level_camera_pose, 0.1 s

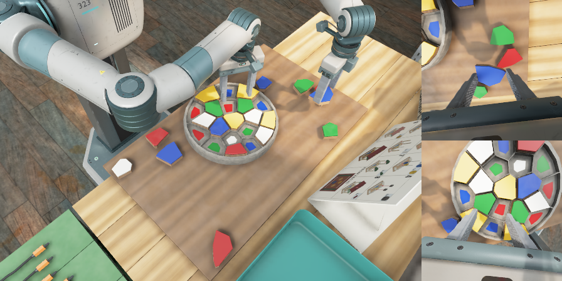R 80 784 671, 0 100 0, -96 0 -27, 72. L 357 773 673, 1 100 0, 68 -1 73, 72. Base. Camera 879, 0 84 54, 100 0 0
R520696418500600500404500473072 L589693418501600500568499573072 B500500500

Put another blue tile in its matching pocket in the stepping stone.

R509696408500600500426500433072 L578693418500600500589500545062
